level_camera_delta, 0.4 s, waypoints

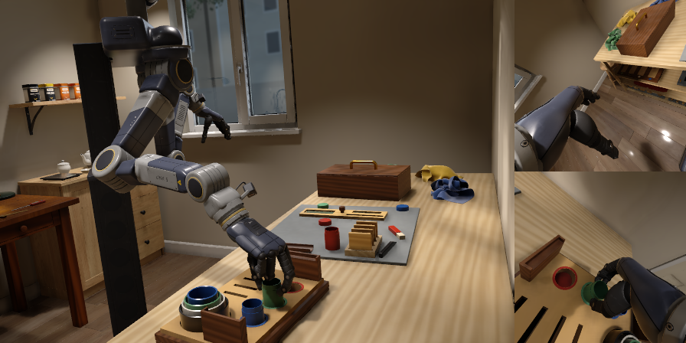R -3 367 776, 3 100 -2, 83 -4 -55, 32, tips 15 23 124, 24 69 126, 6 70 126, -10 43 56, -22 42 51. L -185 167 1762, 0 100 0, -84 0 -54, 96, tips 15 12 123, 21 -106 124, 4 -106 125, -13 -107 122, -28 -104 102. Base. Camera 432, -2 18 98, 100 9 0

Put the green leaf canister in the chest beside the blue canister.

R501510498502500503485t501520495i499490498m500489497r500499500l501500500 L500500500500500500500 B500500500
